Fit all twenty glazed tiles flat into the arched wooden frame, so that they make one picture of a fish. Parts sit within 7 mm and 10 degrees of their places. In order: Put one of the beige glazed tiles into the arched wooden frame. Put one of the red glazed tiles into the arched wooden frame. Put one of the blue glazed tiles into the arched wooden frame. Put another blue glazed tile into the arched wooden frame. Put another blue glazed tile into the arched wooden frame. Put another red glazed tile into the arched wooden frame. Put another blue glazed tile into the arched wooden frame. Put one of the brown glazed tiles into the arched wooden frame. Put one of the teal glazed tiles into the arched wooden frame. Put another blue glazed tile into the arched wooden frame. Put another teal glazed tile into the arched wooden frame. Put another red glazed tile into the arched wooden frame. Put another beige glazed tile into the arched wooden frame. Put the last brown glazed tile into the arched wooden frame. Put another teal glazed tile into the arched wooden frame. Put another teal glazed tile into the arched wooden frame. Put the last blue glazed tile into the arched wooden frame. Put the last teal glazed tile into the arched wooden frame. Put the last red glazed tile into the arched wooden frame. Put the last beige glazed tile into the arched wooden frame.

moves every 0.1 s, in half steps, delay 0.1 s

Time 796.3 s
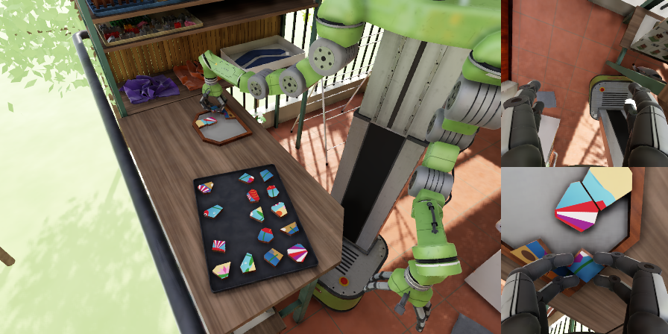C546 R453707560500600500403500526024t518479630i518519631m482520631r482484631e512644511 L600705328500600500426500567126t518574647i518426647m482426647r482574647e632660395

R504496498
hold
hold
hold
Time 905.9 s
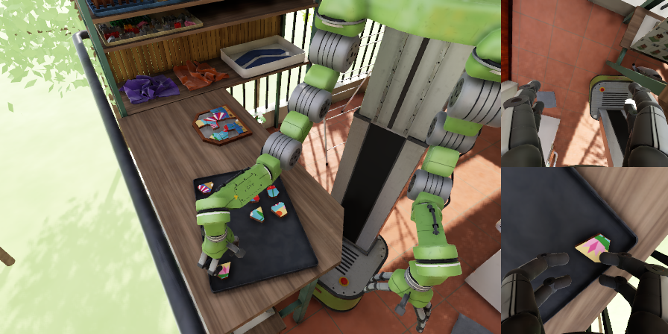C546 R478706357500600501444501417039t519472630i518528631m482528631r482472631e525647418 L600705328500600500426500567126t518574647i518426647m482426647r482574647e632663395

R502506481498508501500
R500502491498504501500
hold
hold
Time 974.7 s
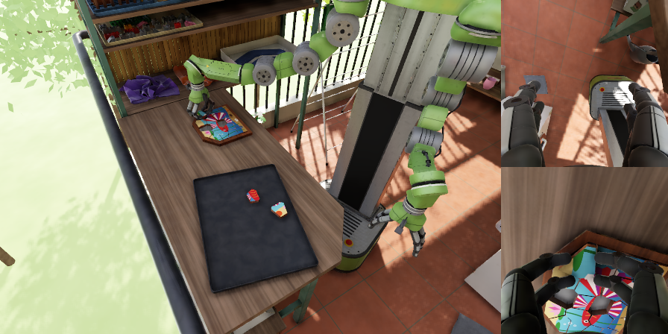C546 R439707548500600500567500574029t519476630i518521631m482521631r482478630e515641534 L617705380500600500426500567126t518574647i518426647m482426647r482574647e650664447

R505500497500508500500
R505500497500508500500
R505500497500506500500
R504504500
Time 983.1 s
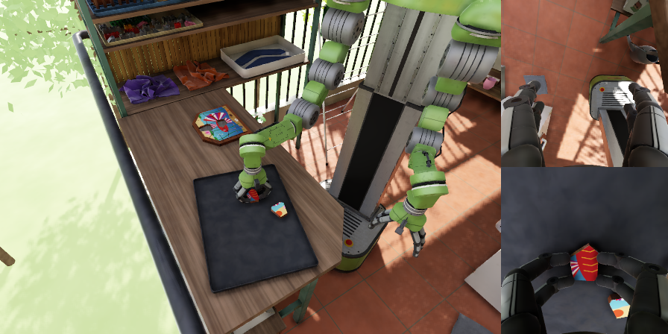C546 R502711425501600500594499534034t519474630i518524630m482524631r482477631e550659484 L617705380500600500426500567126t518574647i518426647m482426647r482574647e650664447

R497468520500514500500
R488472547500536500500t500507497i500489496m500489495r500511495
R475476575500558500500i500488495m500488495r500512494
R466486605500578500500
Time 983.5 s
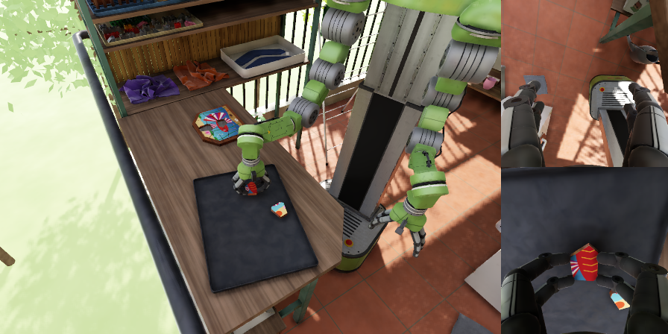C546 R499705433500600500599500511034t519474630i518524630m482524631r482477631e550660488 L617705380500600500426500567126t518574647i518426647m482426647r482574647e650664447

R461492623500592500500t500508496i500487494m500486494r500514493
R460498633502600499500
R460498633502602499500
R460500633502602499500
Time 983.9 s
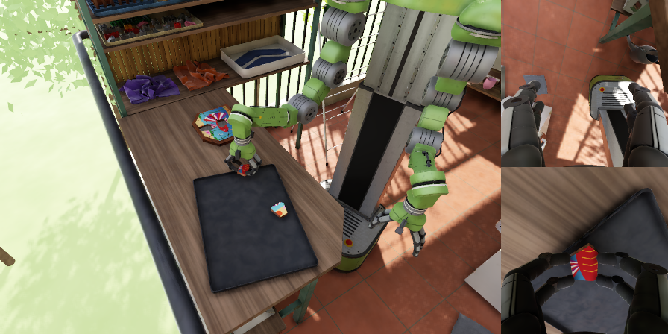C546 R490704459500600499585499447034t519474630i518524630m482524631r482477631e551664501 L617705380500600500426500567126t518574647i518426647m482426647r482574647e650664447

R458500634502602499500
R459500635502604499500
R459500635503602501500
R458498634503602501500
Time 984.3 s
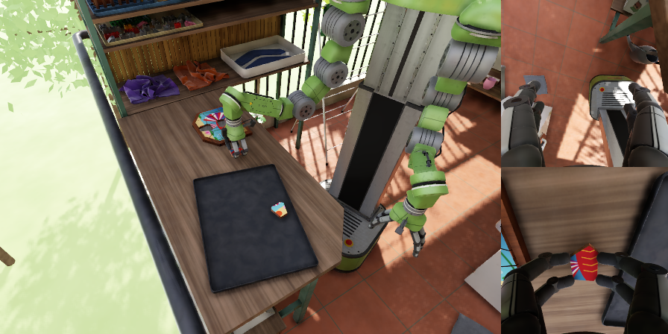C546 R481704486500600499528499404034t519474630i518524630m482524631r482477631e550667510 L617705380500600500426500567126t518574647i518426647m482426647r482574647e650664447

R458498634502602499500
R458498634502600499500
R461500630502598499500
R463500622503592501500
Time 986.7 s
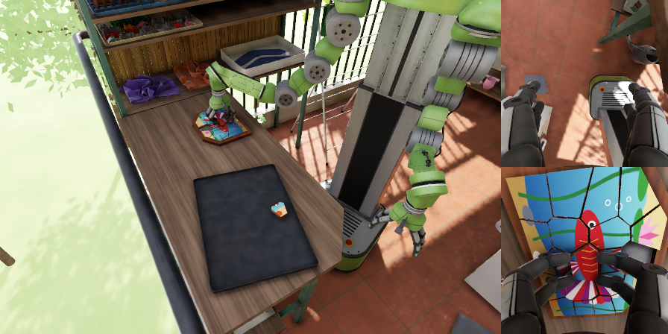C546 R464709537501600500410501457034t519474630i518524630m482524631r482477631e538665527 L617705380500600500426500567126t518574647i518426647m482426647r482574647e650664447

R501508502
R501504502
R501500502
hold
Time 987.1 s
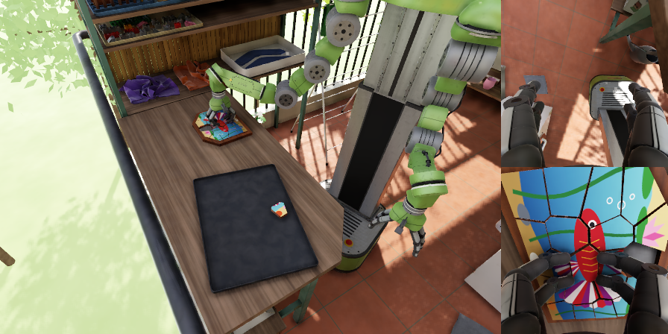C546 R464711537501600500410501457034t519474630i518524630m482524631r482477631e538665527 L617705380500600500426500567126t518574647i518426647m482426647r482574647e650664447

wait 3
R504498498t499509495
hold
Rr501513494
Ri501487494r501513494
Rm501487495
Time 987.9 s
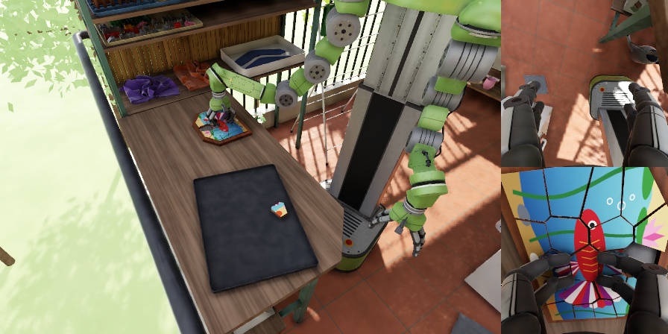C546 R464711537501600500410501456034t518474630i518524630m482524631r482477631e538665527 L617705380500600500426500567126t518574647i518426647m482426647r482574647e650664447

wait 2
R501498502501500502500
hold
R503498501t500507497i500490496m500490496r500510496
Rt500502499i500496499m500496499r500504499
Rt500499500i500501500m500501500r500499500
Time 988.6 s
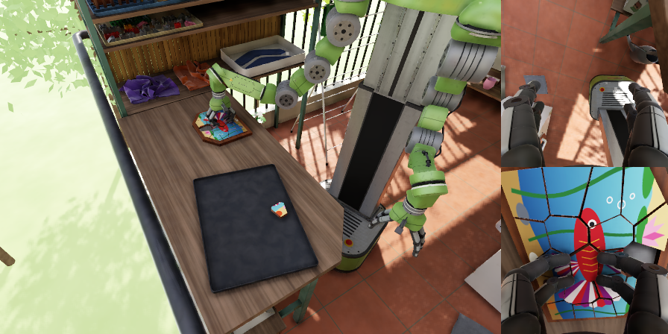C546 R464711537500600500410500456034t518474630i518524630m482524631r482477631e538665527 L617705380500600500426500567126t518574647i518426647m482426647r482574647e650664447

Rt500498500
Rt500497500i500503500m500503500r500497500
Rt500496500i500504500m500505500r500494500
Rt500498500
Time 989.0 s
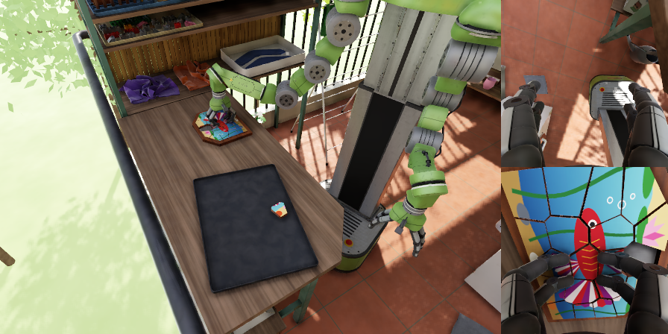C546 R464711537500600500410500456037t518473630i518525631m482525631r482476631e538665527 L617705380500600500426500567126t518574647i518426647m482426647r482574647e650664447

Rt500499500m500504500
hold
hold
hold
R503492501
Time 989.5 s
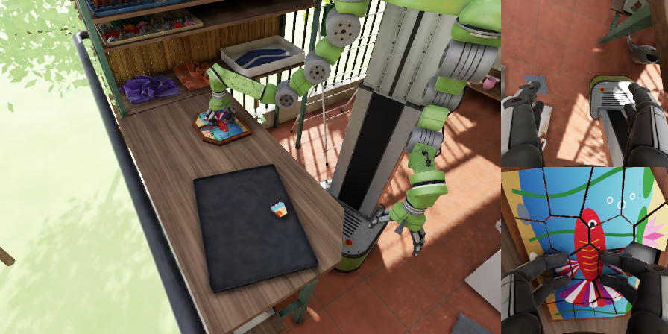C546 R464710537500600500410500456042t518470630i518528631m482530631r482471631e538665526 L617705380500600500426500567126t518574647i518426647m482426647r482574647e650664447

R502484499
R504476494500496500500
R510474484500488500500t500498500i500503500m500501500r500498500
R522476460500468500500t500496503i500505502m500504502r500495502
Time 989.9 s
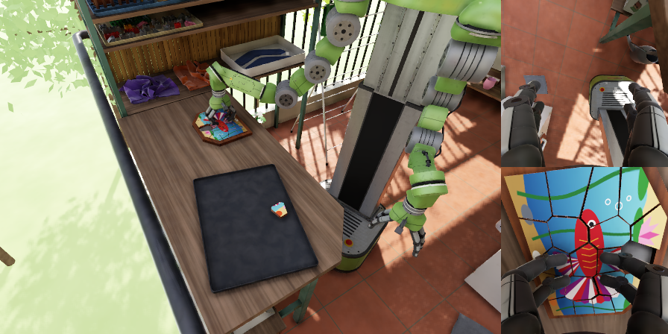C546 R464708537500600500410500456042t518470630i518528631m482530631r482471631e538665526 L617705380500600500426500567126t518574647i518426647m482426647r482574647e650664447

R535480433500446500500
R549488406500426500500
R556494389500414500500
R558498381500408500500
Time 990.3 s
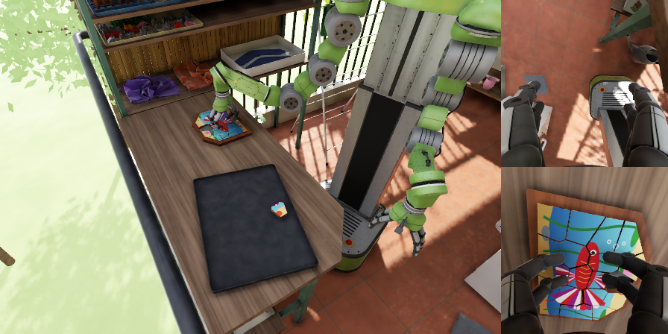C546 R472704521499600501436500423051t518466633i518533632m482534633r482466633e546667520 L617705380500600500426500567126t518574647i518426647m482426647r482574647e650664447

R558500381499408498500
R559500382499408498500
R559500382499406498500
R558500381499406498500
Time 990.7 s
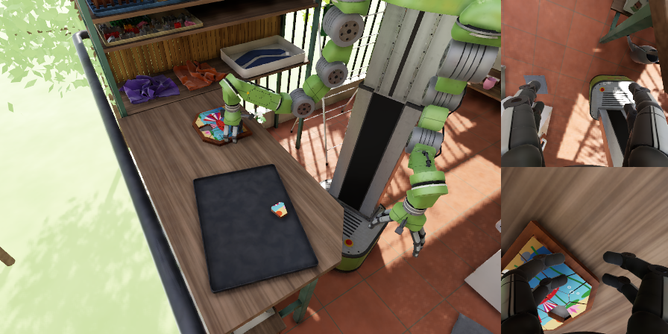C546 R482704500499600501488501401051t518466633i518533633m482534633r482466633e553668515 L617705380500600500426500567126t518574647i518426647m482426647r482574647e650664447

R558500381499406498500
R558500381499406498500
R557500382499408498500
R557500383499408498500
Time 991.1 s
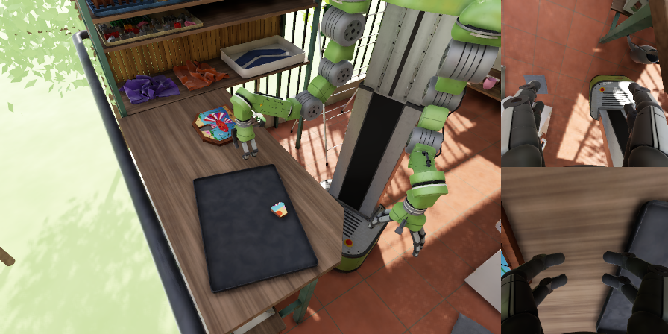C546 R496704473499600501559501420051t518466633i518533633m482534633r482466633e559667507 L617705380500600500426500567126t518574647i518426647m482426647r482574647e650664447

R557498383497408499500
R559498382497406499500
R559500382497406499500
R557498382497408499500
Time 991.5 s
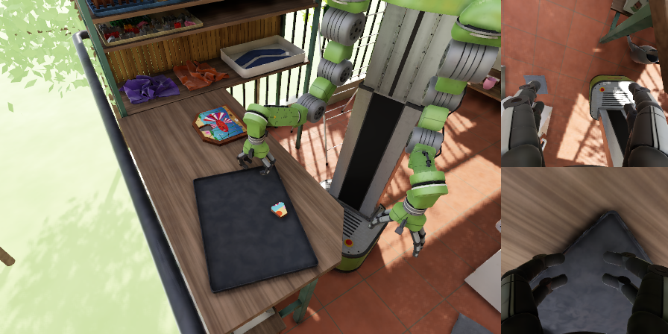C546 R508705449500600501596501473051t518466633i518533633m482534633r482466633e560665499 L617705380500600500426500567126t518574647i518426647m482426647r482574647e650664447

R556500384499410498500
R553500392500416500500
R549502401497422499500
R539504417497434499500
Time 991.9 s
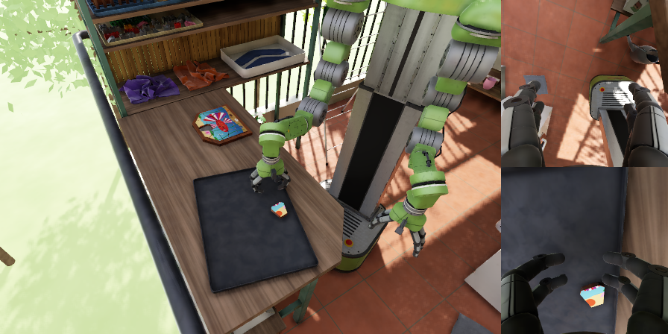C546 R518705428500600502596500528051t518466633i518533633m482534633r482466633e560662489 L617705380500600500426500567126t518574647i518426647m482426647r482574647e650664447

R531506433497446499500
R523506452497462499500
R515506468497474499500
R507506483498486501500
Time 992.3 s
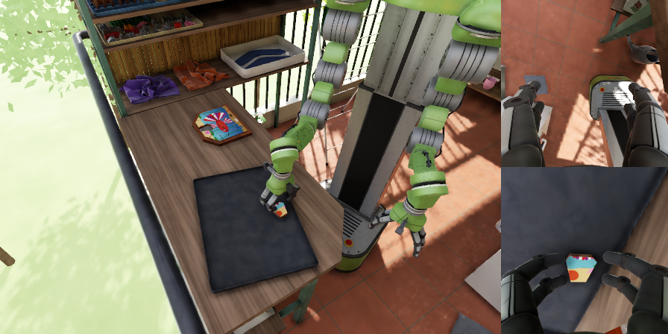C546 R526707413500600501576499565051t518466633i518533633m482534633r482466633e560658480 L617705380500600500426500567126t518574647i518426647m482426647r482574647e650664447

R504504494498494501500
hold
hold
hold
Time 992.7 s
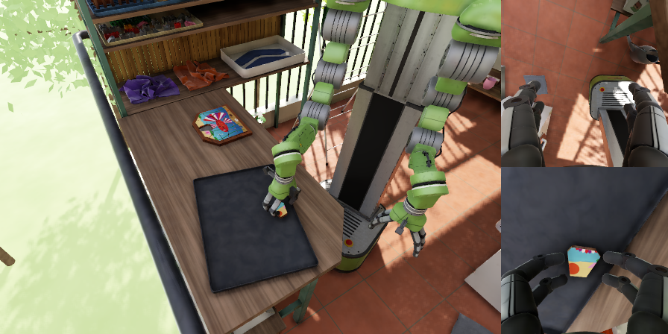C546 R527707411500600501573500568051t518466633i518533633m482534633r482466633e560658479 L617705380500600500426500567126t518574647i518426647m482426647r482574647e650664447

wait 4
R499498503
hold
hold
hold
R498504501
R496510502
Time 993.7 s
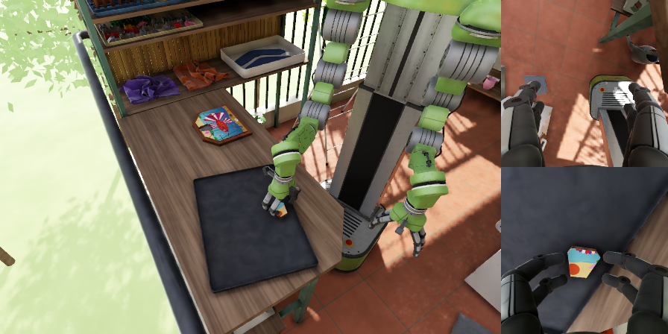C546 R526707411500600500573500568051t518466633i518533633m482534633r482466633e560658479 L617705380500600500426500567126t518574647i518426647m482426647r482574647e650664447

R496516502
R498518501
R501516502499500498500
R501512502t501504498i500497498m500497498r500503498
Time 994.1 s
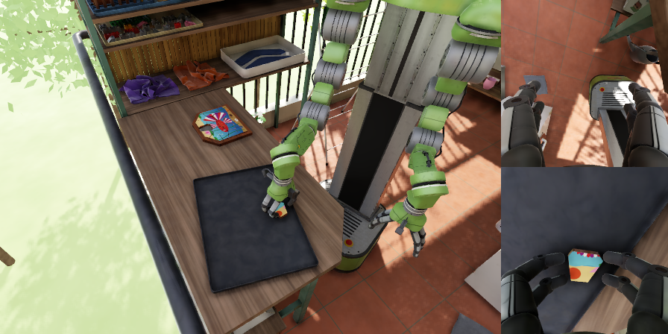C546 R526711411500600501573500568051t518466633i518533633m482534633r482466633e560659479 L617705380500600500426500567126t518574647i518426647m482426647r482574647e650664447

Rt501506498i500495498m500495498r500505498
Rr500505498
Rt500502499i500496499m500496499r500504499
Rt500503500i500495500m500495500r500505500
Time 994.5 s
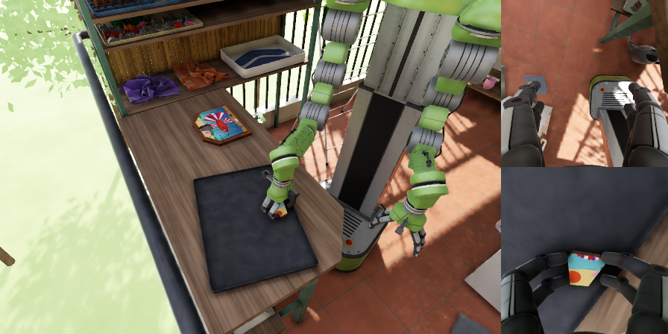C546 R526712411500600500573500568041t519472631i518529631m482529631r482471631e560659479 L617705380500600500426500567126t518574647i518426647m482426647r482574647e650664447

Rt500507500i500499500m500495500r500505500
Rt500501500m500495500r500499500
Rt500499499i500499499m500495500r500499500
Rt500500499i500496499m500497499r500503499
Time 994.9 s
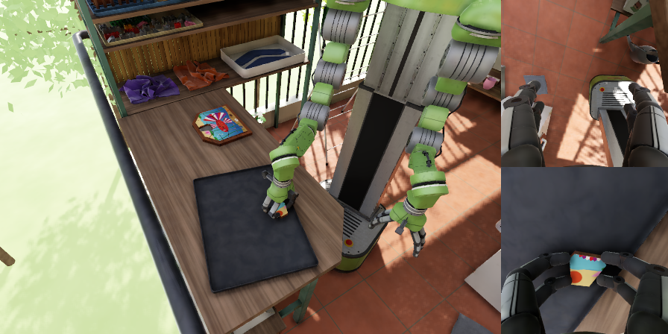C546 R526712411500600500573500568040t519474632i518530632m482525631r482473631e560659479 L617705380500600500426500567126t518574647i518426647m482426647r482574647e650664447

Rt500504498i500492497m500494497r500510497
Rt500507497i500490496m500492496r500512496
hold
Ri500489496
Rm500491496
R501498502
R501490502i500488495m500490495
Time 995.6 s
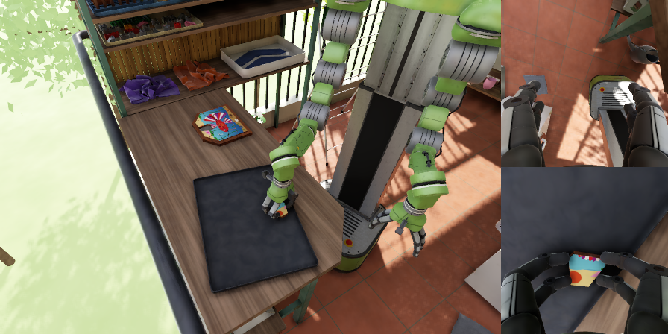C546 R526712411500600500573500568040t519473631i518529631m482524631r482473631e560659479 L617705380500600500426500567126t518574647i518426647m482426647r482574647e650664447

R499480503r500512495
R496470506498502501500
R490468516500506500500i500487495r500513495
R476470541500516500500t500507497m500489495
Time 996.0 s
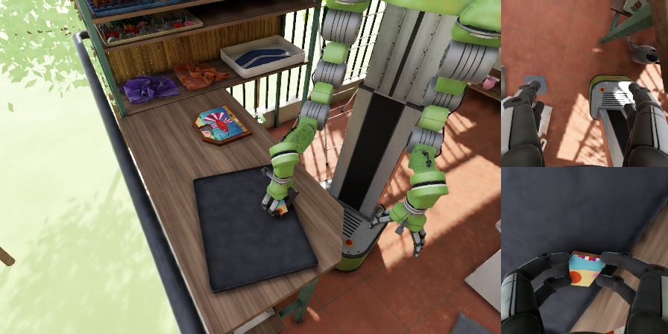C546 R525707412500600500574500567040t519473631i518529631m482524631r482473631e559658480 L617705380500600500426500567126t518574647i518426647m482426647r482574647e650664447

R458476564500526500500t500508497i500486494m500488494r500514495
R444486589500534500500i500485494r500515494
R433492601502540499500
R428498610502544499500
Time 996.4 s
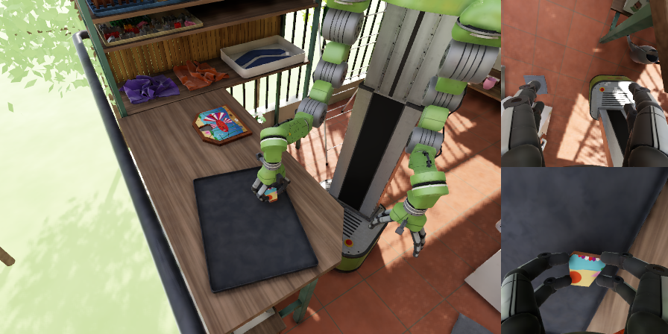C546 R516704425500600499585500552040t519473631i518529631m482524631r482473631e558660486 L617705380500600500426500567126t518574647i518426647m482426647r482574647e650664447

R426500611502546499500
R426500611501546502500
R427498609501544502500
R428500610503544501500
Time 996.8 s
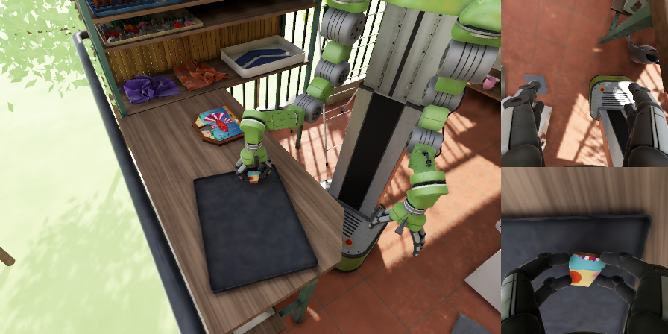C546 R501704447500600499597500522040t519473631i518529631m482524631r482473631e556662497 L617705380500600500426500567126t518574647i518426647m482426647r482574647e650664447

R428500610502546499500
R426500611502546499500
R426498611501544502500
R428498610501544502500
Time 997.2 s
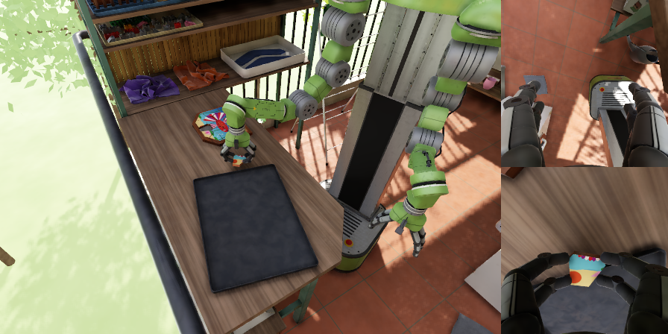C546 R483704472501600499599499487040t519473631i518529631m482524631r482473631e550662506 L617705380500600500426500567126t518574647i518426647m482426647r482574647e650664447

R430498610503546501500
R427498609503546501500
R427500609501544502500
R429498608501544502500
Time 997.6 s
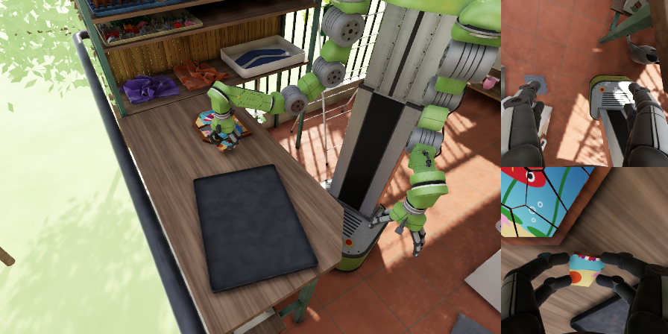C546 R468704494501600499590499456040t519473631i518529631m482524631r482473631e541661512 L617705380500600500426500567126t518574647i518426647m482426647r482574647e650664447

R431498607501544502500
R434498601501542502500
R442500592501538502500
R451504576501530502500
